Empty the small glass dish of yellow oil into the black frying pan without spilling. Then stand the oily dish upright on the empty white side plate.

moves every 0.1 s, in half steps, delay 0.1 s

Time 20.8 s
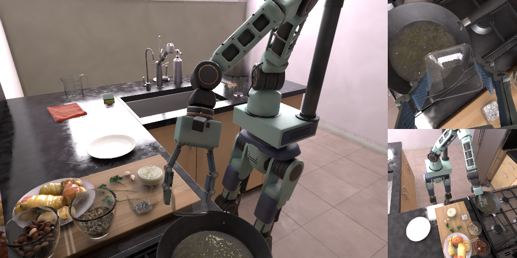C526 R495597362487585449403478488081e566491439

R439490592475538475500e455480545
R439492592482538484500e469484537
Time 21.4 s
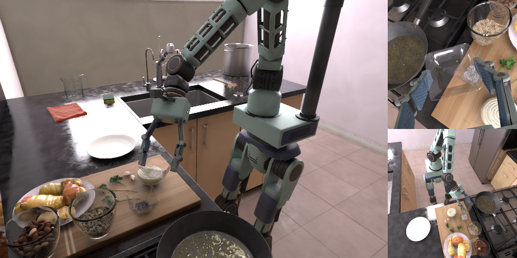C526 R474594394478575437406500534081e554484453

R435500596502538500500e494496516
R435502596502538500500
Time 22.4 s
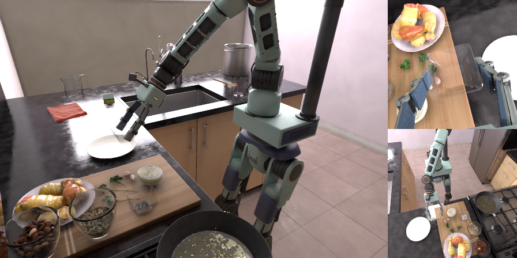C526 R439598447442575468453501588081e543487454

R437532594500536500500
R442540588500530500500e439548478
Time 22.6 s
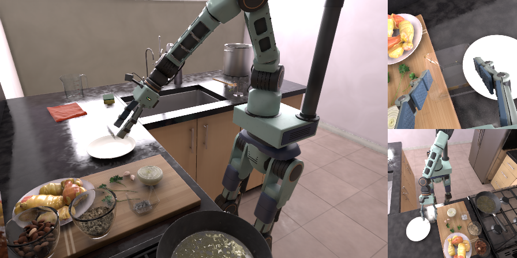C526 R432601457437575478466500594081e538491452

R446548579502526502500e437558474
R452554569502522502500e437560478
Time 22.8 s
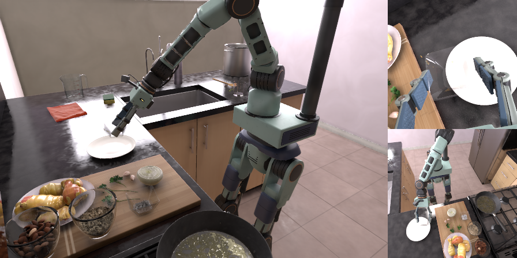C526 R425606467436575485477501597081e531496450

R467558551502516500500e444558482
R477556535500510500500e454556483
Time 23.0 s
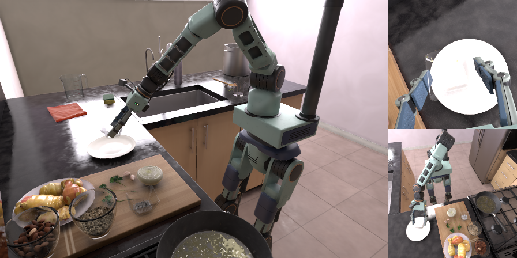C526 R420611475434575491486500599081e524502448

R488546516500506502500e470544483
R496532506e482530486
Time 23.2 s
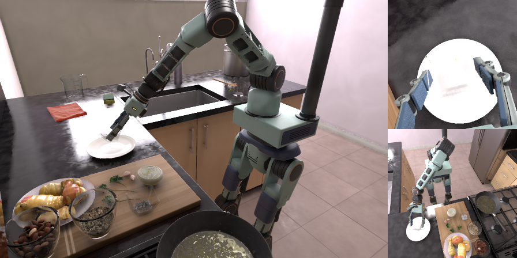C526 R417618479434575493490500600081e518508446

R500518502
R500508500
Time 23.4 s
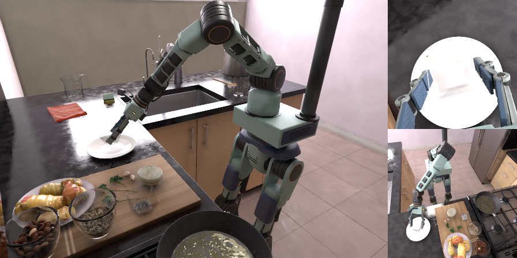C526 R416622480434575494492500600081e516512445

hold
hold
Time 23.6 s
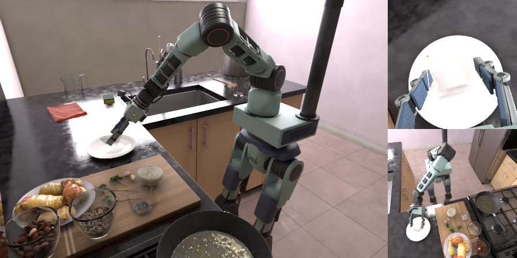C526 R416623480434575494491500600081e515513444

hold
hold
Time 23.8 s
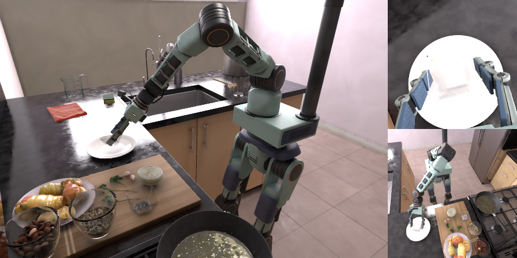C526 R416623480434575494491500600081e515513444

hold
hold
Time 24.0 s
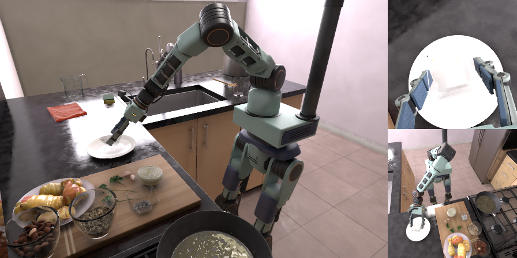C526 R416623480434575494491500600081e515513444

hold
hold
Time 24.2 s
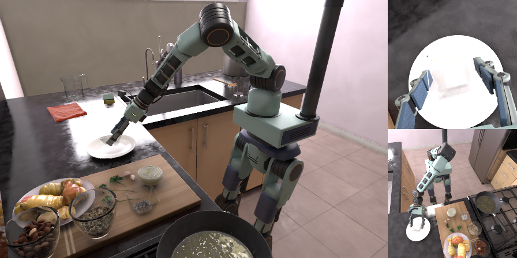C526 R416623480434575494491500600081e515513444

hold
hold
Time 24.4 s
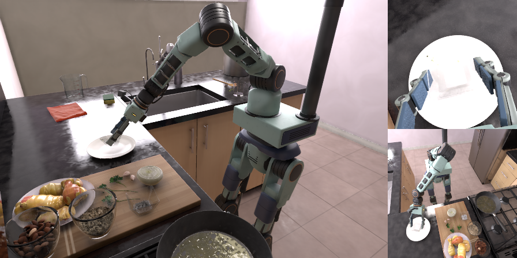C526 R416623480434575494491500600081e515513444

hold
R500502500
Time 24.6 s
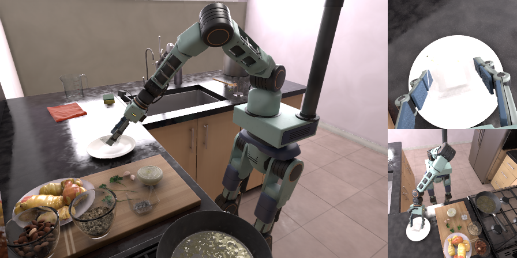C526 R416623480434575494491500600081e515513444

R500506498
R500510498
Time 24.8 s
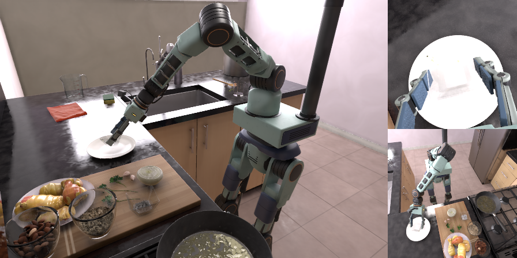C526 R416623480434575494491500600081e515513444

R498510498
R498510498
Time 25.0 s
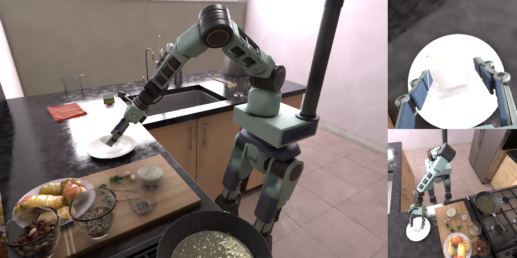C526 R417624480434575494491500600081e515514444

R498510498
R500512500
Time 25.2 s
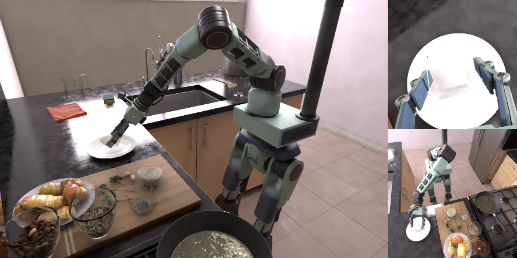C526 R416625480434575494491500600081e514515444

R500512500
R500510500
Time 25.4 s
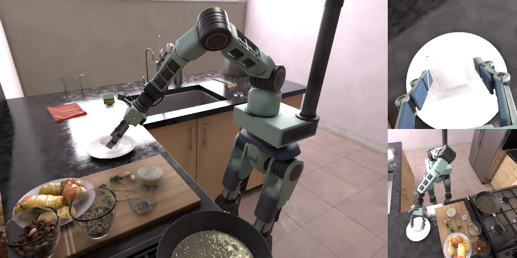C526 R416627479434575494491500600081e514516443

R500510500
R500510500
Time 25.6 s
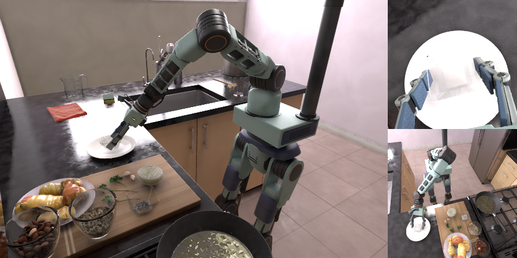C526 R416628479434575494491500600081e513517443

R502512500
R500500500
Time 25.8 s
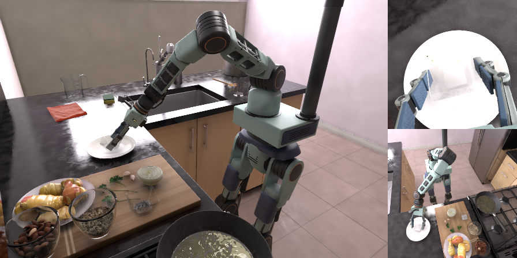C526 R416628480433574494491500600081e513518442

hold
hold
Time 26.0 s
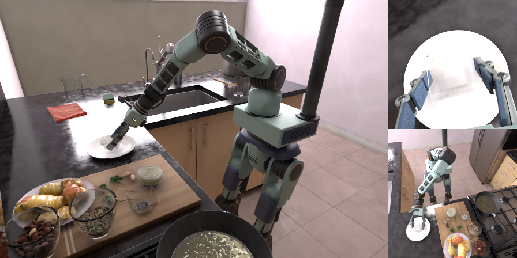C526 R416628479434574494491500600081e513517443

R502500500
hold
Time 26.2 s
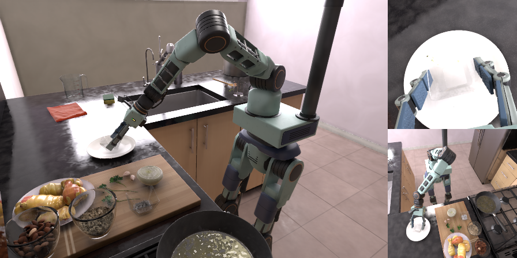C526 R416628479434575494491500600081e513517443

hold
hold
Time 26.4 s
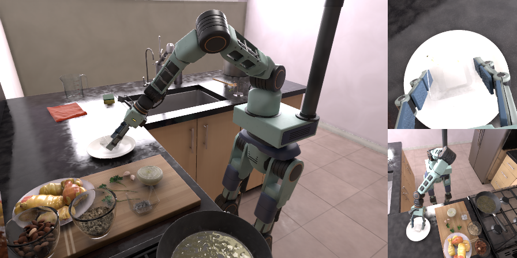C526 R416628479434575494491500600081e513517443

hold
hold
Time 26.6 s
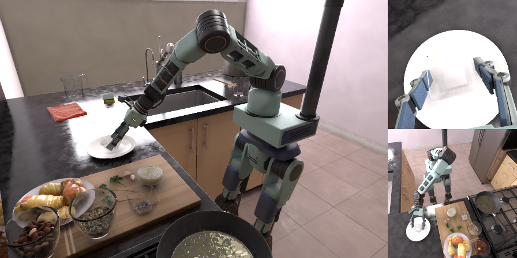C526 R416628479434575494491500600081e513517443

R500500500500500500523
hold
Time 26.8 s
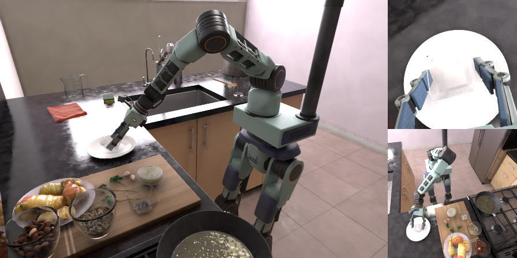C526 R416628479434575494491500600081e513517443

hold
hold
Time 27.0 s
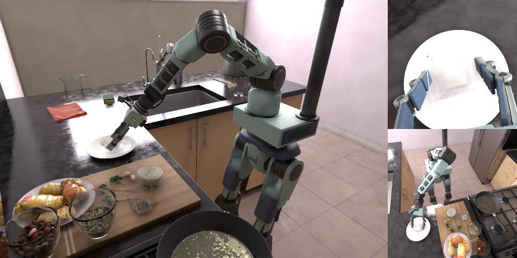C526 R416628479434575494491500600089e513517443

hold
hold
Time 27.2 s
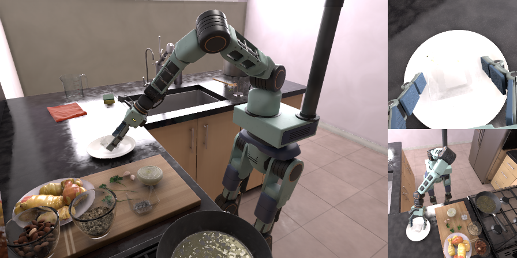C526 R416628479434575494491500600104e513517443

hold
R506496500
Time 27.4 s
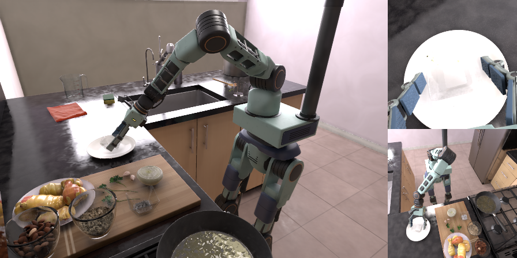C526 R416628479434575494491500600104e513517443

R512488502
R520474503
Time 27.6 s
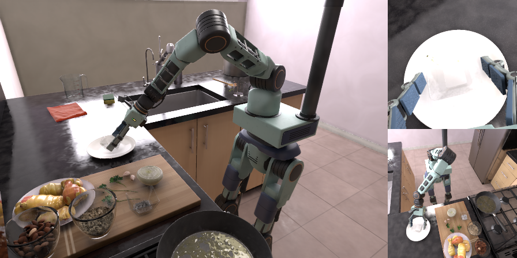C526 R417628480434575494491500600104e514517443

R530460501
R538446503
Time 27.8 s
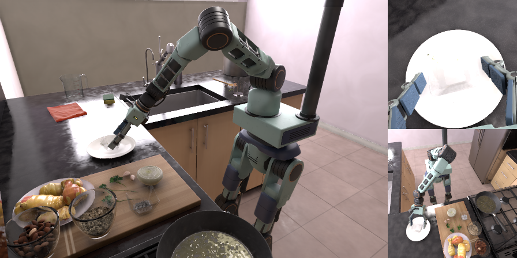C526 R419625480434575494491500600104e515514443

R542438505
R536442503
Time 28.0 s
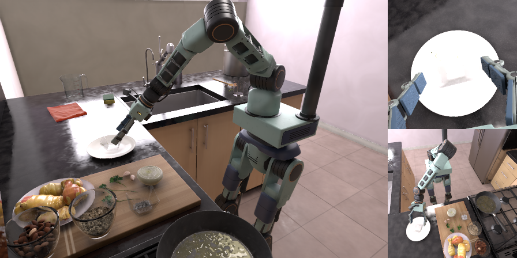C526 R423619480433574494491500600104e520508444

R528450501
R518464500
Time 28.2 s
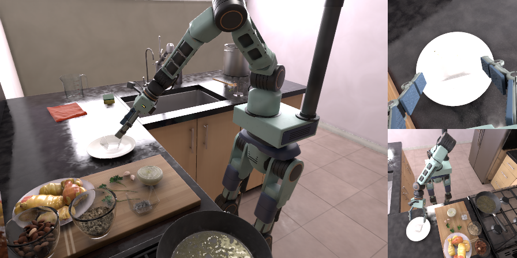C526 R427613481433574494491500600104e526501447

R512478502e520480511
R506490502e510492502
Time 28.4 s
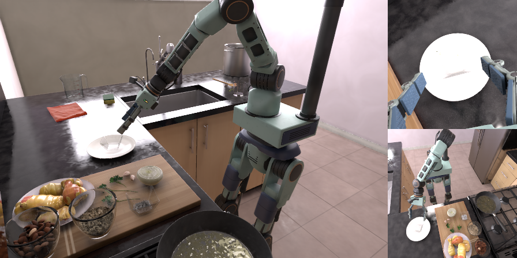C526 R429608481433574494491500600104e529496449

hold
hold
